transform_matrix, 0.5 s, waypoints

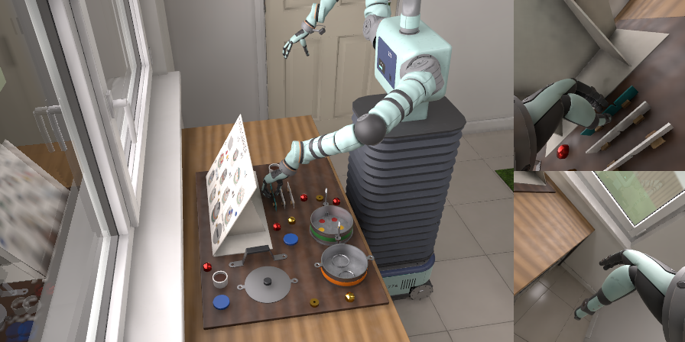R 333 -417 1059, 0 0 -100, 100 0 0, 81, tips 13 -10 103, 18 89 104, 3 90 105. L 554 249 841, 0 0 -100, -100 0 0, 13, tips 13 -27 105, 20 -52 105, 6 -52 105. Base. Camera 743 1561 1954, -8 -79 -61, -99 14 -4
right matrix: 0.000 1.000 -0.003 0.333 1.000 0.000 0.003 -0.417 0.003 -0.003 -1.000 1.059; gripper: 0.081; thumb: 0.013 -0.010 0.103; index: 0.018 0.089 0.104; middle: 0.003 0.090 0.105
left matrix: -0.002 -1.000 0.000 0.554 -1.000 0.002 -0.001 0.249 0.001 0.000 -1.000 0.841; gripper: 0.013; thumb: 0.013 -0.027 0.105; index: 0.020 -0.052 0.105; middle: 0.006 -0.052 0.105
base: 0.000 0.000 0.000

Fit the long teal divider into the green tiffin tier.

right matrix: -0.001 1.000 -0.003 0.333 1.000 0.001 0.003 -0.417 0.003 -0.003 -1.000 1.059
left matrix: -0.003 -1.000 0.000 0.553 -1.000 0.003 0.000 0.249 0.000 0.000 -1.000 0.835; gripper: 0.003; thumb: 0.013 -0.033 0.105; index: 0.020 -0.047 0.105; middle: 0.006 -0.047 0.105
